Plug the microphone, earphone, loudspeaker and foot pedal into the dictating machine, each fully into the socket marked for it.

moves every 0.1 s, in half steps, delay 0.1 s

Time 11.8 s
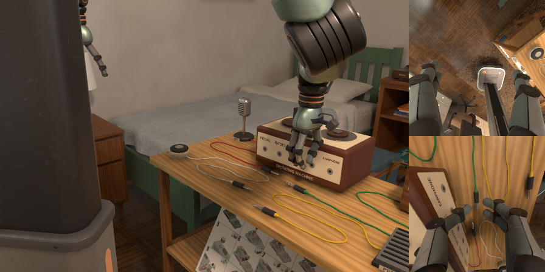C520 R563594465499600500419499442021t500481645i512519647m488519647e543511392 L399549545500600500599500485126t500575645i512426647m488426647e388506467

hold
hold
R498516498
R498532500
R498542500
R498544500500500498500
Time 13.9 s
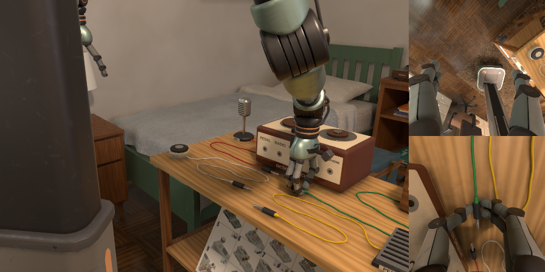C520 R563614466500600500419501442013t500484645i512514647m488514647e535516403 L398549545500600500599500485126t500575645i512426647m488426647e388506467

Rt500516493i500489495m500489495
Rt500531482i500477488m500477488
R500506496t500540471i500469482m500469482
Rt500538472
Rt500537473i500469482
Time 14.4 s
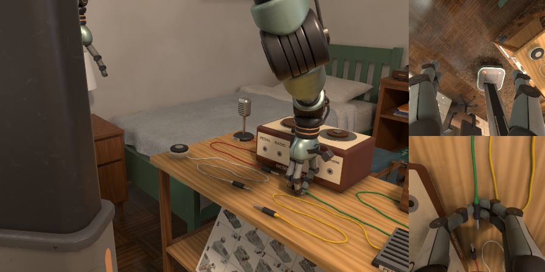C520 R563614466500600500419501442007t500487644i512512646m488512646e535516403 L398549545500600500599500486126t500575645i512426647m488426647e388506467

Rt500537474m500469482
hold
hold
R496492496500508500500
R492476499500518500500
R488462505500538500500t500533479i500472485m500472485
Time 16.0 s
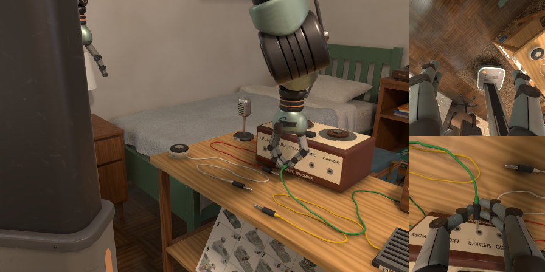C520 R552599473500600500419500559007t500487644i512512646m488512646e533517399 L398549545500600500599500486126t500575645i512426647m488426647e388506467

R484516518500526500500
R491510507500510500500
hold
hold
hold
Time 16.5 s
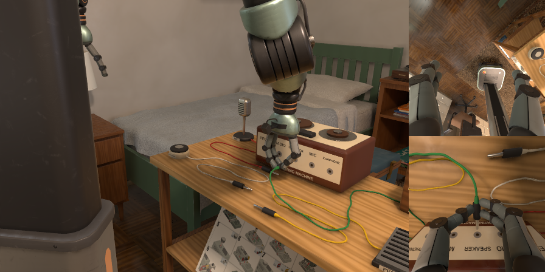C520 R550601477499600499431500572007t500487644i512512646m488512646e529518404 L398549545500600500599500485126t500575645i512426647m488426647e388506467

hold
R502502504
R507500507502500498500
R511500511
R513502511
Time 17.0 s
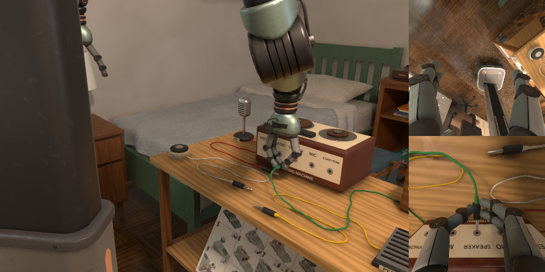C520 R551601478500600500430500572007t500487644i512512646m488512646e530518405 L398549545500600500599500485126t500575645i512426647m488426647e388506467

R515502510
R515500512
R516500514
R516500514
R518500516
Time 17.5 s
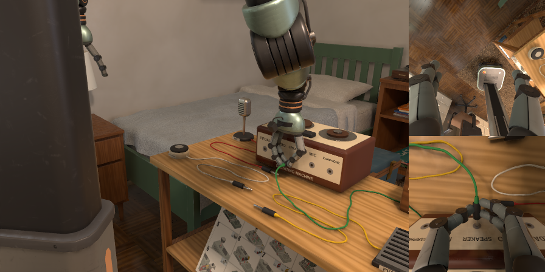C520 R555601482500600500430500572007t500487644i512512646m488512646e531517410 L398549545500600500599500485126t500575645i512426647m488426647e388506467

R522500518t500531482i500473486m500475487
R522500520t500534478i500470483m500472484
R527500523t500537475i500468481m500469482
R524500520
R518500516502500500500
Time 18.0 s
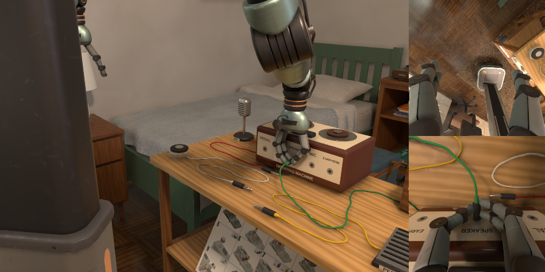C520 R558601485499600499431500572007t500488644i512512646m488512646e533515416 L398549545500600500599500486126t500575645i512426647m488426647e388506467

R518500516t500537473i500469482
R516500514
R511500509
R504500504
R498500498
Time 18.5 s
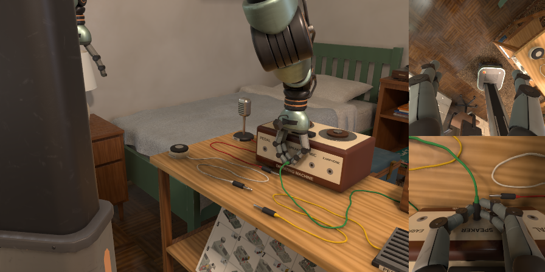C520 R558601485499600499431500572007t500488644i512512646m488512646e533515417 L398549545500600500599500485126t500575645i512426647m488426647e388505467

R493500495
R493500495
R493500495t500535476i500470484m500471484
Ri500470483
Rt500537474i500469482m500469482
Rt500529482i500475488m500476488
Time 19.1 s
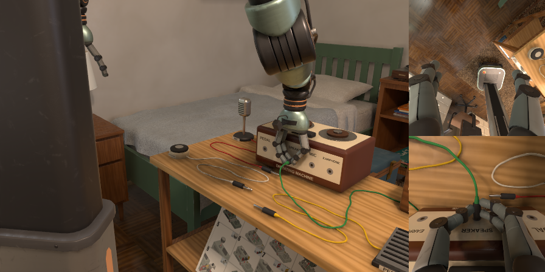C520 R558601485500600500430500572007t500488644i512512646m488512646e533516414 L399549545500600500599500485126t500575645i512426647m488426647e388506467

R496502496t500511495i500491497m500491497
R496500496500502500500t500499500i500501500m500501500
R491484493502510502500t500498500i500502500m500502500
R485468490504520504500t500498500i500503500m500503500
R475460489511538507500t500497500i500504500m500503500
R467462490515556510500t500496501i500504500m500504500
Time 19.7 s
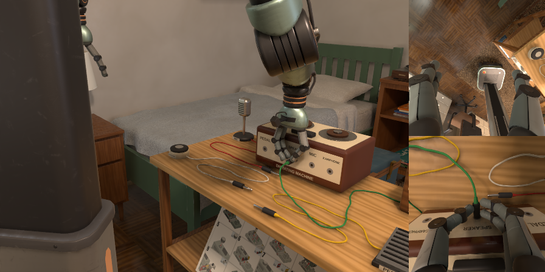C520 R557598484499600502436498577011t500486644i512514646m488514646e533516410 L398549545500600500599500485126t500575645i512426647m488426647e388506467

R459474492519566510500i500503500
R455488497521566508500t500497501m500503500
R454496501521566506500
R454500505522566502500i500501500
R459502514522566500500
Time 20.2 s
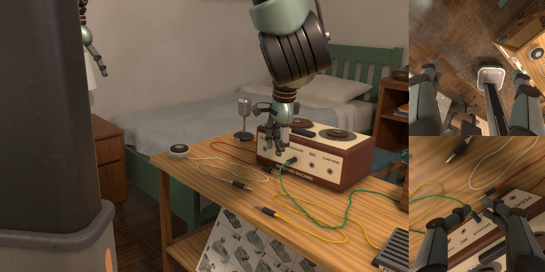C520 R546591483498598521488479597020t500481645i512518646m488518646e532517395 L398549545500600500599500486126t500575645i512426647m488426647e388506467

R464504524522566498500
R473508533521566494500
R484512538519566492500
R490528535519568488500
R491544525517566486500
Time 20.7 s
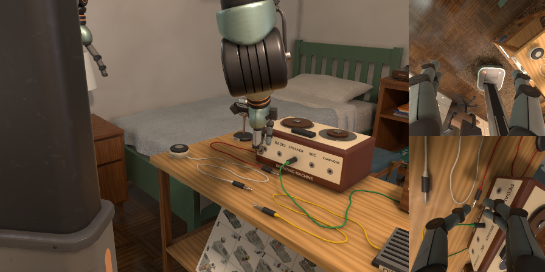C520 R539593491519592535543460581021t500481645i512519647m488519646e515522393 L398549545500600500599500485126t500575645i512426647m488426647e388506467

R492546515513550489500
R494540505509532491500
R498526498504516496500
R500510498
hold
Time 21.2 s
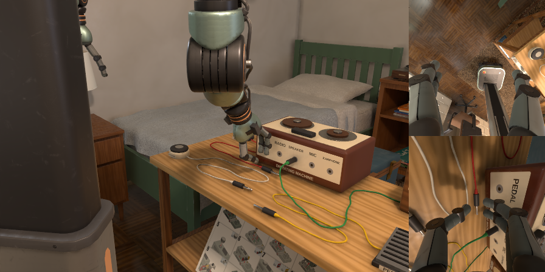C520 R537602495540586532566449555021t500481645i512519647m488519646e503523402 L398549545500600500599500485126t500575645i512426647m488426647e388506467

R502502498500500500500
R504502498
R515506494502500498500
R531510491504500496500
R541514488
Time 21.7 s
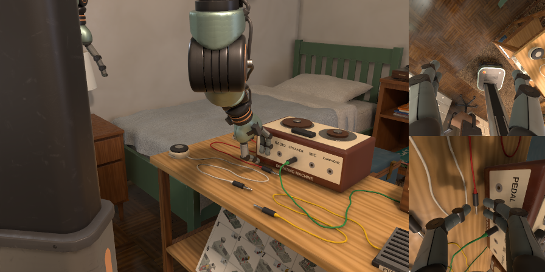C520 R539602494540586532566448554021t500481645i512519647m488519646e504523402 L398549545500600500599500485126t500575645i512426647m488426647e388506467

R541518488504500498500
R527532493
R508542501
R488534515
R475518529
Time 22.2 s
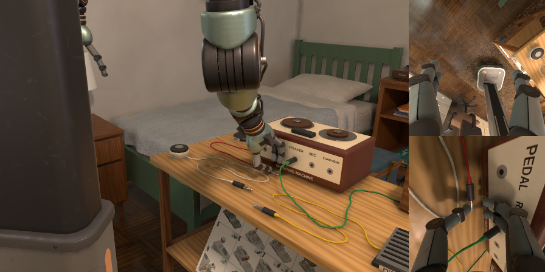C520 R547609493542584534565446553021t500481645i512519647m488519646e509523404 L398549545500600500599500486126t500575645i512426647m488426647e388506467

R477508527
R484504516498500502500t500499500
R488506505495500507500
R492506497489500513500
R493506493486500520500t500497501
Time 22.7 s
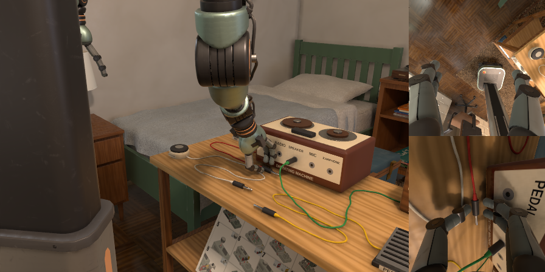C520 R542612498541585533566448554020t500482645i512519646m488519646e506522411 L398549545500600500599500485126t500575645i512426647m488426647e388506467

R493506493484500522500
R493506493482500522500t500496501
R493506493482500522500
R493508493482500522500t500495501
R493508493482500522500t500496501
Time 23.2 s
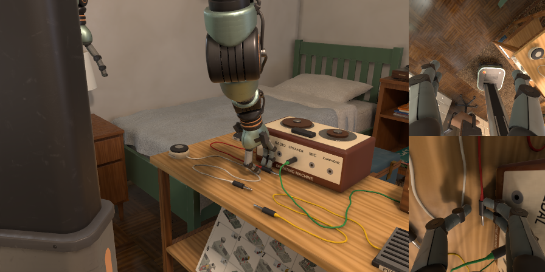C520 R540612497524595519574469560021t500481645i512519646m488519646e512521416 L398549545500600500599500485126t500575645i512426647m488426647e388506467

R493510491482500522500t500497501
R493514489480500522500t500501500
R491514487482500520500t500502500i500498500m500498501
R493512489486500518500t500501500
R495510492491500511500
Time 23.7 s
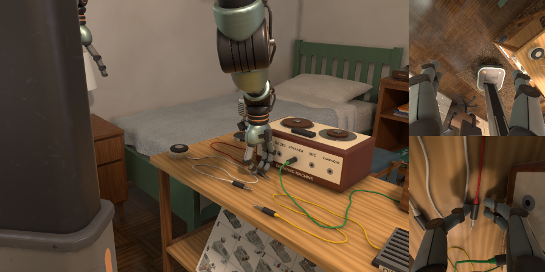C520 R538613495505600504577493563020t500482645i512519646m488519646e517518425 L398549545500600500599500486126t500575645i512426647m488426647e388506467

Rt500496502
Rt500495502
Rt500495502
Rt500503501i500496500m500494499
Rm500494500
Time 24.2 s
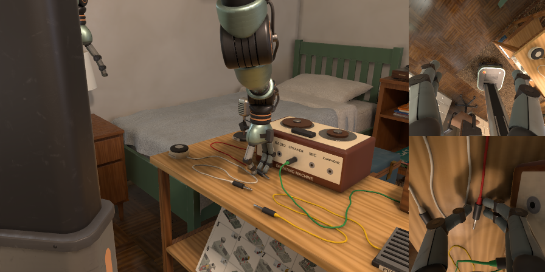C520 R537614495500600501577500563019t500482645i512519646m488519647e518516428 L398549545500600500599500485126t500575645i512426647m488426647e388506467

Rt500504501i500495500m500494500
Rt500504500i500495500m500495500
Rt500499500i500501500m500495500
Rt500501500i500499500m500499500
Rt500517492i500487494m500487494
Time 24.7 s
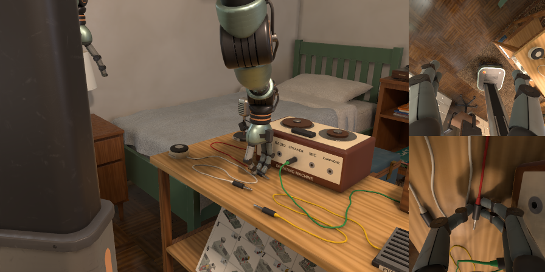C520 R537614494500600500577500563011t500486646i512515647m488513647e518516428 L398549545500600500599500485126t500575645i512426647m488426647e388506467

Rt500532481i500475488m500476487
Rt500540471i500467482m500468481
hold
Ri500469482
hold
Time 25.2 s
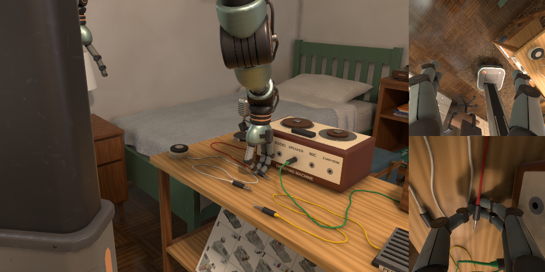C520 R537614494500600500577500563006t500489644i512512646m488512646e518516428 L398549545500600500599500485126t500575645i512426647m488426647e388506467

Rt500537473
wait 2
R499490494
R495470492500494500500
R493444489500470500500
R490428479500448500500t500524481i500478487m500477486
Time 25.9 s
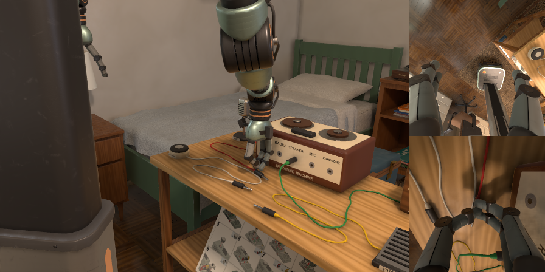C520 R536609493500600500574500567000t500505636i512500640m488500641e518518424 L398549545500600500599500485126t500575645i512426647m488426647e388506467

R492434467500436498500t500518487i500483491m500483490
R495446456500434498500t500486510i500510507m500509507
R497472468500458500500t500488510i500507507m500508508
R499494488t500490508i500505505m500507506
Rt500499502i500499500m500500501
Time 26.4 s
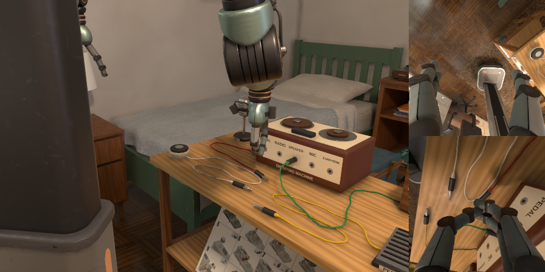C520 R535596486500600501536499593000t500503640i512503645m488500644e519521409 L398549545500600500599500486126t500575645i512426647m488426647e388506467

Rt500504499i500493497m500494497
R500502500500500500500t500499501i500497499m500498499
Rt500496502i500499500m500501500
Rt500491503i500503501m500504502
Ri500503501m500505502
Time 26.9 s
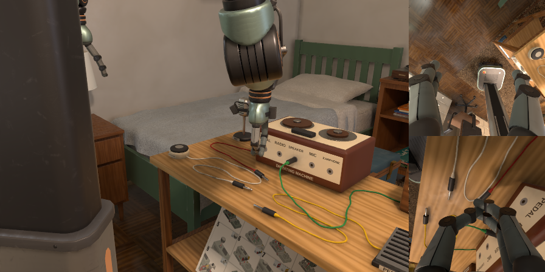C520 R535596486500600500536500593000t500504641i512502645m488500645e519521409 L398549545500600500599500485126t500575645i512426647m488426647e388506467

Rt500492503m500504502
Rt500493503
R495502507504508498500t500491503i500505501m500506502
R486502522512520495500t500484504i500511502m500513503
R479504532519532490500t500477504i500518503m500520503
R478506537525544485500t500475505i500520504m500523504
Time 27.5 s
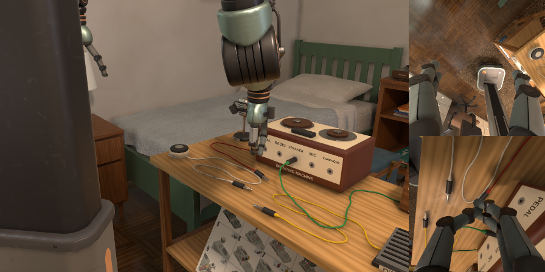C520 R534596488502600504543496590000t500501639i512503645m488500644e517521409 L398549545500600500599500485126t500575645i512426647m488426647e388506467

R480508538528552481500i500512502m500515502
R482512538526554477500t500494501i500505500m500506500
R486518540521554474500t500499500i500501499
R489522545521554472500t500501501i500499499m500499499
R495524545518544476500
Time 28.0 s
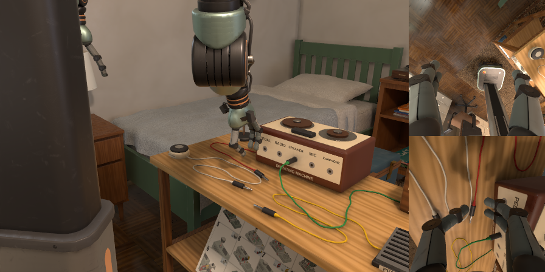C520 R530599499526595519574467558027t500477644i512521648m488521648e503522412 L398549545500600500599500485126t500575645i512426647m488426647e388506467

R502526536510526485500t500501501
R506522521503512494500
R505512506502504498500t500501500m500499500
hold
R500500496t500501500i500499499
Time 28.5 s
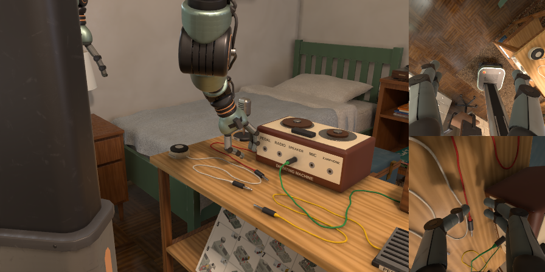C520 R530604508542589520580454538025t500478645i512520647m488520647e498520424 L398549545500600500599500485126t500575645i512426647m488426647e388506467

hold
hold
hold
R502504498
R502504498
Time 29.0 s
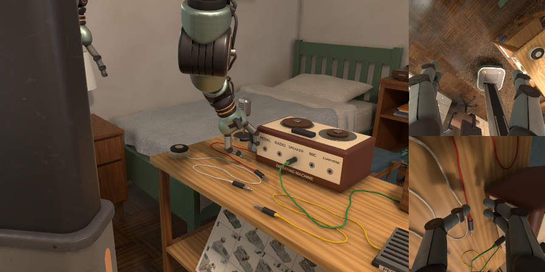C520 R530603507542589520580454538023t500479645i512519646m488520647e498520423 L398549545500600500599500486126t500575645i512426647m488426647e388506467

hold
hold
R500502498
R500506500
R504520504
R507534505500500498500
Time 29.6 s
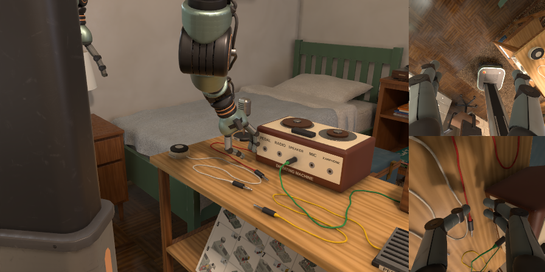C520 R530604507542589520580454538023t500479645i512519646m488520647e499520424 L398549545500600500599500486126t500575645i512426647m488426647e388506467

R506538503
R504530500
R509518489500500502500
R514510476497500508500
R518508464492502517500
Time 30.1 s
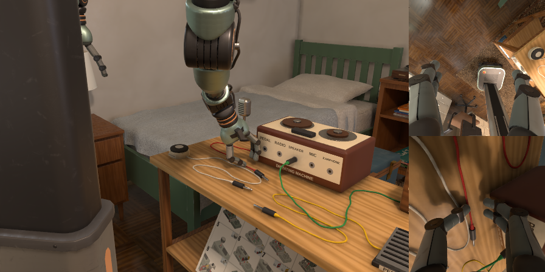C520 R532612508542588520580453538023t500479645i512519646m488520647e501518429 L398549545500600500599500485126t500575645i512426647m488426647e388506467

R520508460487502528500
R518510458484500538500t500499501
R515510456480498542500
R516510458480498540500
R514510462484500536500t500501501i500497500m500495499
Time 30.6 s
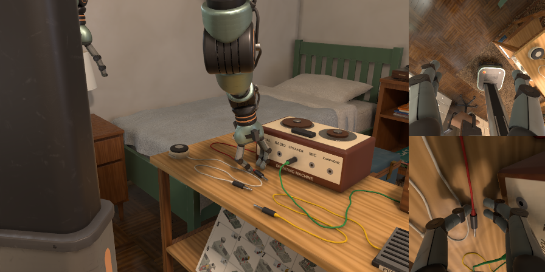C520 R536613498517598508589481542020t500482645i512519646m488519647e511519424 L398549545500600500599500485126t500575645i512426647m488426647e388506467

R507508475490500521500t500503501i500496501m500494500
R503508488495500509500t500503501
Rt500504500i500495500m500495500
Rt500505500i500494500m500494500
Rt500501500i500494500m500499500
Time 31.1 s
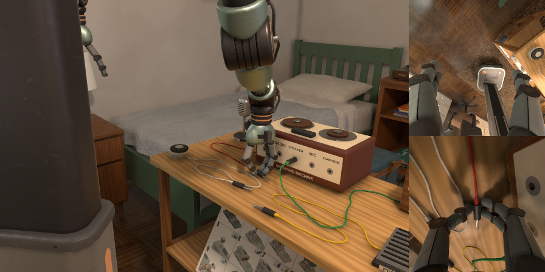C520 R537614493500600500590500543013t500485646i512516647m488515647e518517426 L398549545500600500599500486126t500575645i512426647m488426647e388506467

Rt500501499i500499499m500498499
Rt500517492i500488494m500487494
Rt500531481i500476487m500475487
Rt500540471i500468482m500467481
Rt500538473i500469483m500468482
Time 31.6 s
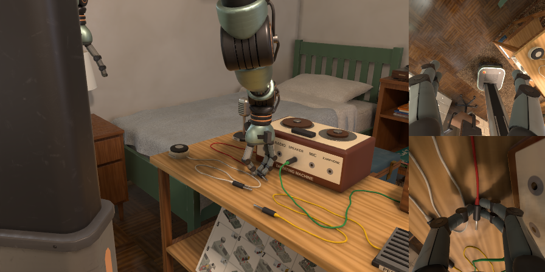C520 R537614493500600500590500543007t500488645i512512646m488512646e518517426 L398549545500600500599500485126t500575645i512426647m488426647e388506467

hold
hold
R499488492500496500500
R501470488500488500500
R504450485500466498500t500533478i500473486m500471485
R504438479500442498500t500528483i500478489m500476488
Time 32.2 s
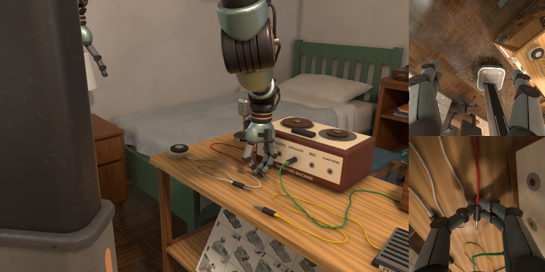C520 R537611491500600500589500546005t500489644i512511646m488512646e518518422 L398549545500600500599500485126t500575645i512426647m488426647e388506467

R503438474500428500500i500477489m500475488
R505448467500428500500t500532479i500474486m500472485
R510462461500428500500t500535476i500471484m500469483
R509474455498426500500t500537474i500470483m500468482
R513488450498426500500t500535476i500471484m500469483
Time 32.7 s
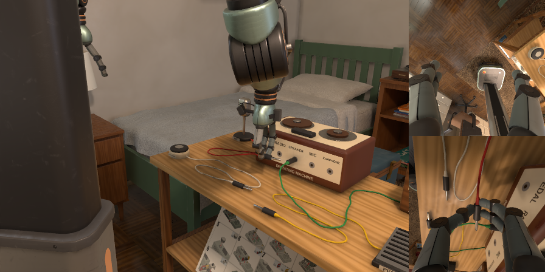C520 R539596484501600500547499588006t500489644i512511646m488512646e522520408 L398549545500600500599500485126t500575645i512426647m488426647e388506467

R517498448500428500500t500532479i500474486m500472485
R525502451500430500500t500527484i500478489m500476488
R534502456500428500500
R543502465500428500500
R549504473500428500500
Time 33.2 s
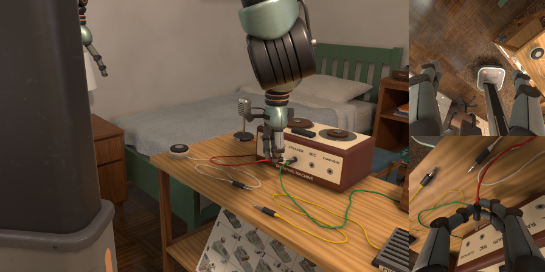C520 R545594471501600500481500598006t500489644i512512646m488512646e529518395 L398549545500600500599500486126t500575645i512426647m488426647e388506467

R556516478500430500500
R554528482500432500500
R537534488500454500500
R515530492500476500500
R502518496
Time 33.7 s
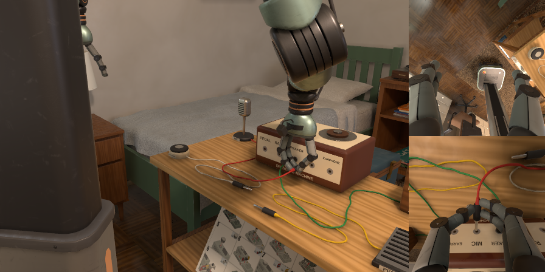C520 R558599466501600501430500571006t500489644i512512646m488512646e537514394 L399549545500600500599500486126t500575645i512426647m488426647e388506467

R498506498
hold
hold
hold
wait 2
R498500498
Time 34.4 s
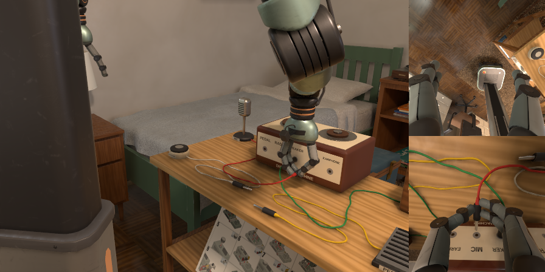C520 R559601466501600501427500569006t500489644i512512646m488512646e537515394 L398549545500600500599500485126t500575645i512426647m488426647e388506467

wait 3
R502500504500498500500
R507500507
R511500511500498500500
R513500511
R515500512
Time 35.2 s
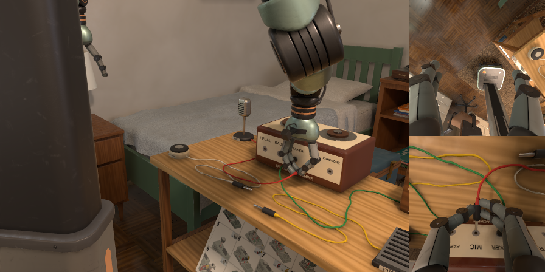C520 R560601468501600501426500568006t500489644i512512646m488512646e537515396 L398549545500600500599500485126t500575645i512426647m488426647e388506467

R515500512
R515502512
R516500514
R518500516
R522500520t500530482i500475487m500473486
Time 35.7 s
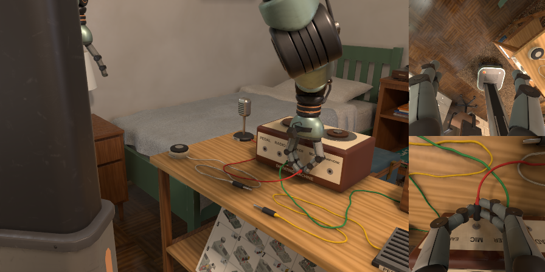C520 R564601471500600500426500568006t500489644i512512646m488512646e538514401 L398549545500600500599500485126t500575645i512426647m488426647e388506467

R522500520t500533478i500472485m500470484
R527498523t500536474i500469482m500467481
R529500525t500537473m500468482
R524502520
R518500514
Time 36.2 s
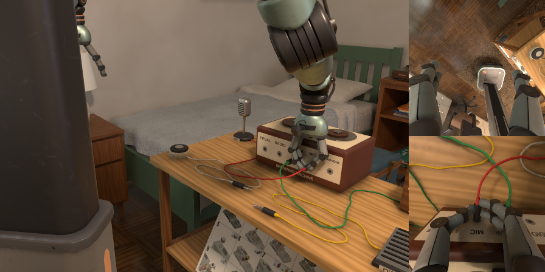C520 R567601474500600499426500568005t500489644i512512646m488512646e539513407 L398549545500600500599500485126t500575645i512426647m488426647e388506467

R516500514
R511500509
R504500504
R498500498
R493500493
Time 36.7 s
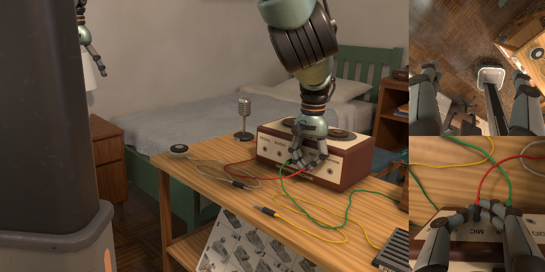C520 R567601474500600500426500568005t500489644i512511646m488512646e539513406 L398549545500600500599500485126t500575645i512426647m488426647e388505467

R493500493
Rt500535475i500471484m500470483
R493500495
Rt500537473i500470482m500468481
Rt500529482i500476488m500475488
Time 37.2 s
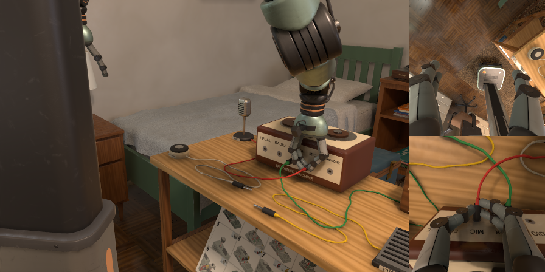C520 R567601474501600501426500568005t500489644i512511646m488512646e539514404 L399549545500600500599500486126t500575645i512426647m488426647e388506467

Rt500511495i500491497m500491497
R494498497t500499500i500501500m500501500
R483484496500508500500t500498500i500502500m500502500
R469468495500518500500t500498500i500503500m500503500
R445468498500540500500t500497500i500504500m500504500
R426478500500564500500t500496500i500504500m500504500
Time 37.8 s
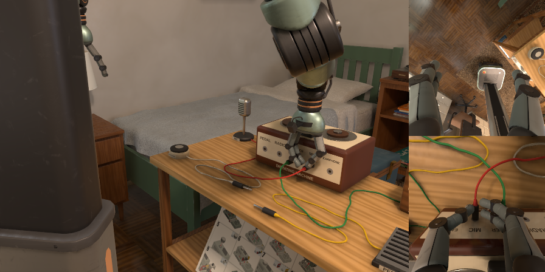C520 R564598473501600501431500572010t500486644i512513646m488514646e539514401 L399549545500600500599500485126t500575645i512426647m488426647e388506467

R418490503500576502500t500496500i500504500m500503500
R426498504500576502500t500497501
R430502502500574500500t500497501i500502501
R432502501500574500500m500501500
R430504502500576500500
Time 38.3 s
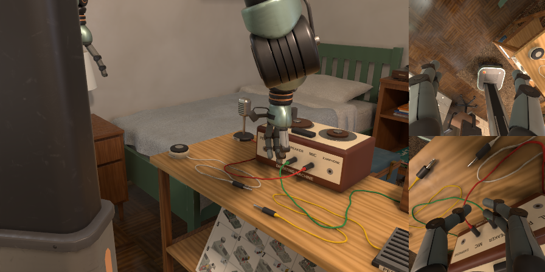C520 R544594474501600500488500599020t500481645i512518646m488518646e528519397 L398549545500600500599500486126t500575645i512426647m488426647e388506467

R428508502500576500500
R426520502500578500500
R426530502500574500500
R440536502500554500500
R458538501500534500500
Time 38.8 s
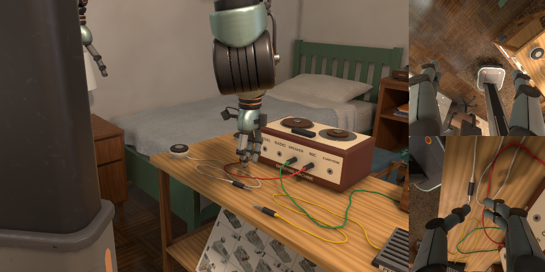C520 R525598475501600500555500583021t500480645i512519647m488519646e512523398 L398549545500600500599500485126t500575645i512426647m488426647e388506467

R478524500
R494510499500504502500
hold
hold
R500500498
